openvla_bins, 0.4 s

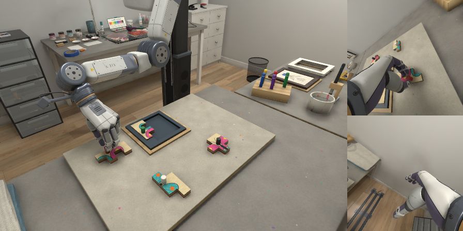R -484 -483 592, 2 82 57, -75 39 -54, 96, tips 15 -12 123, 21 106 124, 4 106 125, -13 107 122, -28 104 102. L -210 90 653, 2 82 57, -84 -30 46, 18, tips 15 -30 124, 24 -64 125, 7 -63 125, -10 -40 66, -22 -39 59. Camera 509, -2 -82 -57

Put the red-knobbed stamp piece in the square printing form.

128 128 128 128 128 128 255 128 128 128 128 128 128 128 128 128 128 128 128 128 128 128 128 135 134 128 128 128 14 128 125 128 127 132 128 128 134 127 128 128 128 128 128 128
